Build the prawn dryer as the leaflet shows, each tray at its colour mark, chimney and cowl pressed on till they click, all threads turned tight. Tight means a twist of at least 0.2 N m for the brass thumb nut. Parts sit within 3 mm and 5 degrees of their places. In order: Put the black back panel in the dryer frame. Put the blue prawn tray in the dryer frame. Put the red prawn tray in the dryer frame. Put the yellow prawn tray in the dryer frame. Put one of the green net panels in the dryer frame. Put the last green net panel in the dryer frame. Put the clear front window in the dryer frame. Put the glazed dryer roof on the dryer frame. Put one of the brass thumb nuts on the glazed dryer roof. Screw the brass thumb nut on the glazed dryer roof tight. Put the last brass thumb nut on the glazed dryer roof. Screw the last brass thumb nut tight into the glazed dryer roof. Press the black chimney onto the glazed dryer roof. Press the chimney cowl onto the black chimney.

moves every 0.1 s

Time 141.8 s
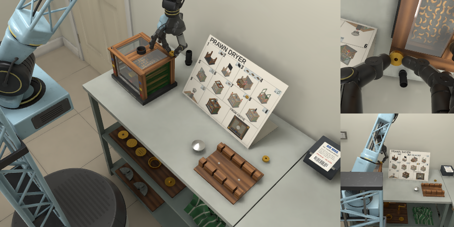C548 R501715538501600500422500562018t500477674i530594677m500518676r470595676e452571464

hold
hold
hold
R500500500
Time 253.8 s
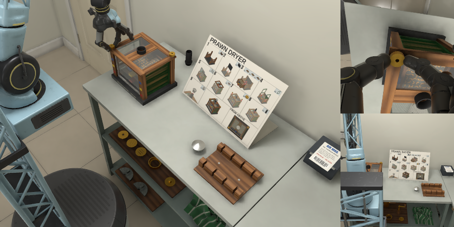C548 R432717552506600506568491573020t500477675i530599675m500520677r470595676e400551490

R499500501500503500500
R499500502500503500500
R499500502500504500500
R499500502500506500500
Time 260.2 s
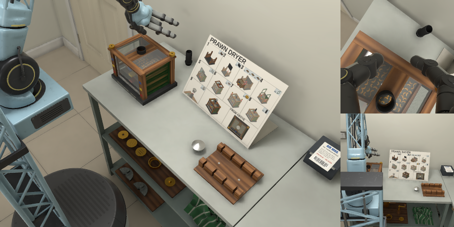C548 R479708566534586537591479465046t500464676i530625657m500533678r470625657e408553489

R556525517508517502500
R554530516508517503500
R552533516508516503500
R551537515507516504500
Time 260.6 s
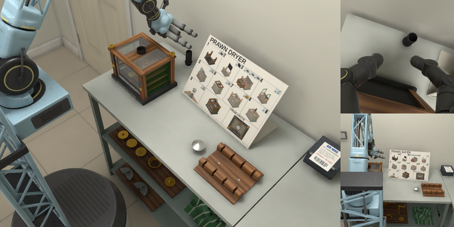C548 R501720572539584537581488443046t500464676i530625657m500533678r470625657e426565498

R549539515506516505500
R548541515506516505500
R545538513506515505500
R529525508505510503500
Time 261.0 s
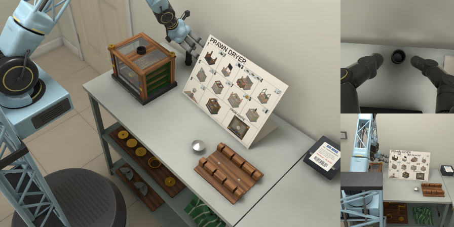C548 R521736578540585535567499426046t500464676i530625657m500533678r470625657e442581507

hold
hold
hold
hold
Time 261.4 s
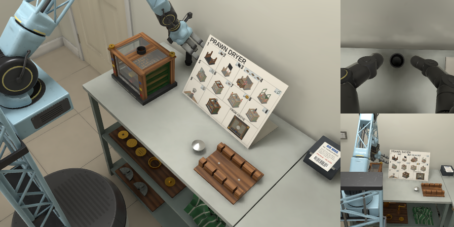C548 R521737578540584536566500425046t500464676i530625657m500533678r470625657e445584507

hold
R500511500
R501522501499500500500
R502528501
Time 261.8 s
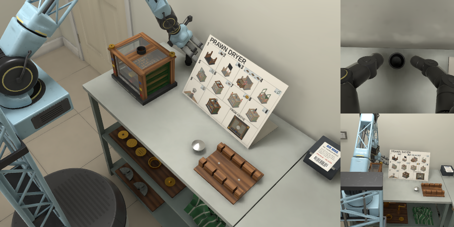C548 R522743578540585535566500425046t500464676i530625657m500533678r470625657e447587508

R501523501
R500517499
R500512499
R500507500
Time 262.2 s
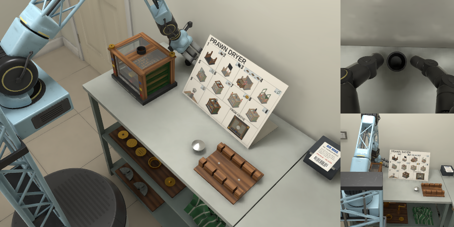C548 R522749578540585535566499425046t500464676i530625657m500533678r470625657e451592510

hold
R500500500
Rt500502500m500499500
Rt500505500m500495500
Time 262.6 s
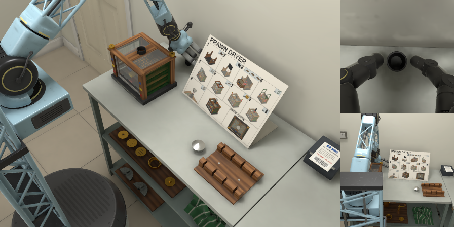C548 R522750578540584535566499425045t500465676i530625657m500533678r470625657e452593510

Rt500509500m500492500
Rt500511500m500490500
Rt500503499i500499501m500496499
Rt500511497i500495504m500483495r500497502
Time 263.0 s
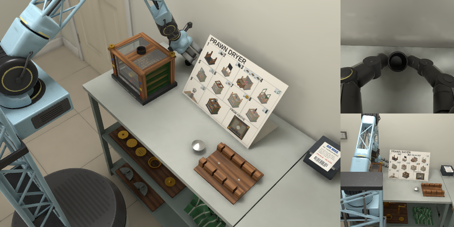C548 R522750578540584535566500425030t500473676i530624657m500525678r470624657e452593510

Rt500520492i500493506m500470487r500494505
Rt500527489i500493506m500462482r500493506
Ri500492506r500492506
Rt500526489i500492506m500462482r500492506
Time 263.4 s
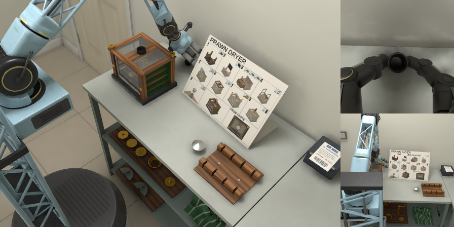C548 R522750578540584535566500425025t500475675i530615664m500523677r470616664e452593510

Ri500492506r500492506
Ri500492505r500492505
Ri500492505r500492505
R500498500i500493504r500492505
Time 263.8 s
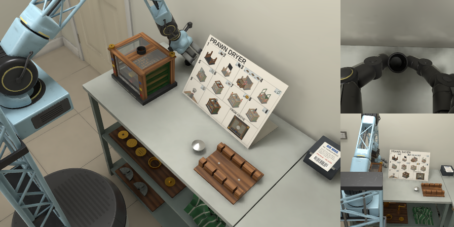C548 R522750578540584535566500425025t500475675i530606671m500523677r470606670e452593510

R500489500i500492504r500492505
R498477499r500492504
R492463495i500494503r500496502
R485454490500499500500i500494503r500497501
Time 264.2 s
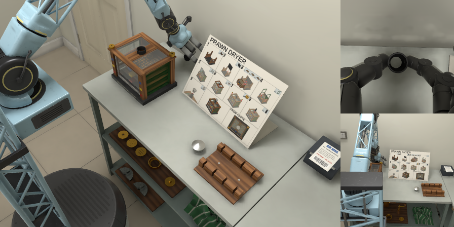C548 R520739577540584535566500425025t500475675i530599675m500523677r470599675e447586508

R477448485500498500500r500497501
R469447481
R465447479499498501500
R463448478499498501500
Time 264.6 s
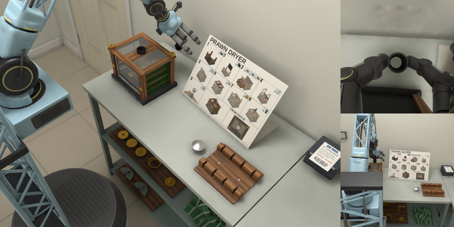C548 R507717569539584537568500427024t500475675i530595676m500523677r470596676e432568498

R461452476499498501500
R458456474
R454462471499498500500
R451468470500498500500
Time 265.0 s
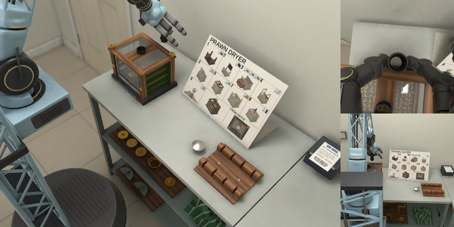C548 R489700558539584537570499429024t500475675i530595676m500523677r470595676e412553485

R448478467500498501500
R447488467499498501500
R452500472499498501500
R463508478
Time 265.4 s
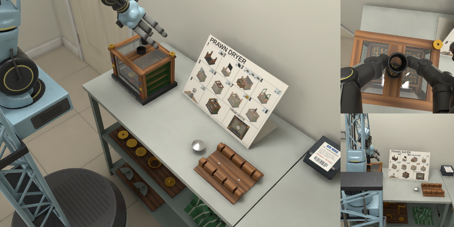C548 R469696546538584538572500430024t500475675i530595676m500523677r470595676e396544470

R481509486499499501500
R493504495
hold
hold
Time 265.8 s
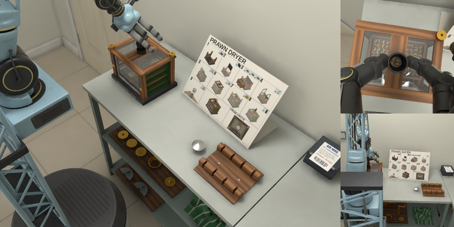C548 R466697544537585538572499431024t500475675i530595676m500523677r470595676e395544468

hold
R500502501
R500505501499500500500
R500506501
